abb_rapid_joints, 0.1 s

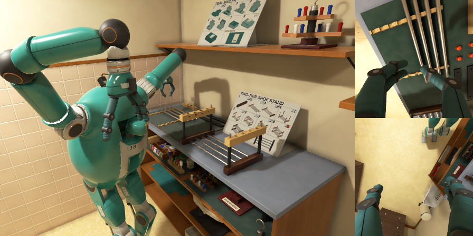R joints -9 146 40 83 -39 99 114, 400 -308 1252, 0 0 -100, -1 100 0, 126, tips 0 -75 146, 12 74 147, -12 74 147. L joints 150 86 73 88 55 70 -102, -114 689 1037, 0 0 -100, 74 68 0, 26, tips 0 22 145, 12 -20 146, -12 -21 146. Torso joints 468. Base. Camera 817 -726 1485, -48 80 -36, 86 50 -4
T_ROB_R: MoveAbsJ [-9.2,145.6,39.6,82.5,-39.5,98.9,113.9], vmax, fine, tool0;
T_ROB_R: g_MoveTo 126.1;
T_ROB_R: Set_thumb [0.0,-74.9,145.6];
T_ROB_R: Set_index [11.5,73.6,146.7];
T_ROB_R: Set_middle [-11.5,73.6,146.7];
T_ROB_L: MoveAbsJ [150.3,86.4,73.4,88.1,55.3,70.4,-102.4], vmax, fine, tool0;
T_ROB_L: g_MoveTo 25.8;
T_ROB_L: Set_thumb [0.0,22.2,145.3];
T_ROB_L: Set_index [11.5,-20.3,146.3];
T_ROB_L: Set_middle [-11.5,-21.1,146.3];
Set_torso [468.0];
Set_base [0.0,0.0,0.0];

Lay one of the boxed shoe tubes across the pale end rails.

T_ROB_L: MoveAbsJ [150.9,96.1,72.2,78.6,58.1,70.9,-96.0], vmax, fine, tool0;
T_ROB_L: g_MoveTo 25.7;
T_ROB_L: Set_thumb [0.0,21.7,145.8];
T_ROB_L: Set_index [11.5,-20.7,146.4];
T_ROB_L: Set_middle [-11.5,-21.5,146.4];
Set_base [-0.1,0.0,0.0];
